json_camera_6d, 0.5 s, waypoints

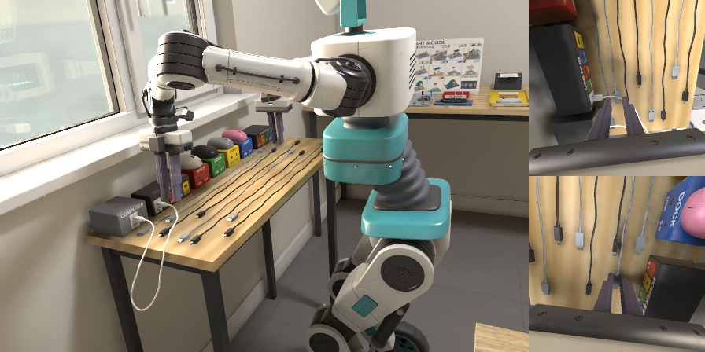R 52 -137 1605, 14 88 45, -89 -9 44, 15. L -237 50 1073, 4 97 25, 90 8 -43, 24. Base. Camera 471, -9 -93 -36
{"right": {"position": [0.052, -0.137, 1.605], "rotation": [-0.428, 0.464, -0.776, -0.893, -0.087, 0.441], "gripper": 0.015}, "left": {"position": [-0.237, 0.050, 1.073], "rotation": [0.433, -0.243, 0.868, 0.901, 0.078, -0.427], "gripper": 0.024}, "base": [0.000, 0.000, 0.000]}

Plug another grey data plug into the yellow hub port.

{"right": {"position": [0.071, -0.210, 1.627], "rotation": [-0.429, 0.462, -0.776, -0.893, -0.088, 0.441], "gripper": 0.000}, "left": {"position": [-0.210, 0.030, 1.120], "rotation": [0.452, -0.240, 0.859, 0.892, 0.084, -0.445], "gripper": 0.024}, "base": [0.000, 0.000, 0.000]}
